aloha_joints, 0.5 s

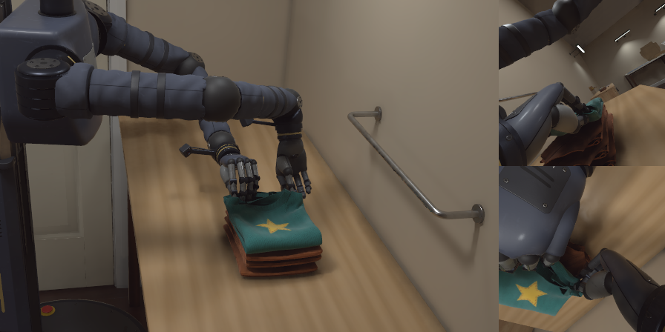R joints 90 2 -112 62 81 -88 -35, 591 -101 97, 16 -87 -47, 2 48 -88, 1, tips 15 34 125, 21 50 125, 2 50 126, -12 47 122, -28 49 109. L joints 60 29 -98 96 52 20 12, 460 -121 99, 15 -80 -58, -20 55 -81, 1, tips 14 -37 124, 22 -52 126, 5 -53 127, -13 -47 122, -28 -49 109. Torso joints 663. Camera 378 -1441 864, 7 89 -46, 100 -4 7
[1.051, 0.514, -1.710, 1.681, 0.913, 0.342, 0.207, 0.01, 0.014, -0.037, 0.124, 0.022, -0.052, 0.126, 0.005, -0.053, 0.127, -0.013, -0.047, 0.122, -0.028, -0.049, 0.109, 1.579, 0.040, -1.950, 1.090, 1.422, -1.536, -0.606, 0.01, 0.015, 0.034, 0.125, 0.021, 0.050, 0.125, 0.002, 0.050, 0.126, -0.012, 0.047, 0.122, -0.028, 0.049, 0.109, 0.663]

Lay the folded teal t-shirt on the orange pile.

[1.068, 0.523, -1.705, 1.707, 0.923, 0.282, 0.206, 0.15, 0.015, -0.024, 0.124, 0.021, -0.069, 0.125, 0.004, -0.069, 0.126, -0.014, -0.070, 0.122, -0.029, -0.072, 0.110, 1.584, 0.081, -1.916, 1.124, 1.439, -1.508, -0.622, 0.14, 0.015, 0.024, 0.125, 0.021, 0.068, 0.127, 0.003, 0.067, 0.126, -0.013, 0.071, 0.122, -0.029, 0.070, 0.110, 0.663]
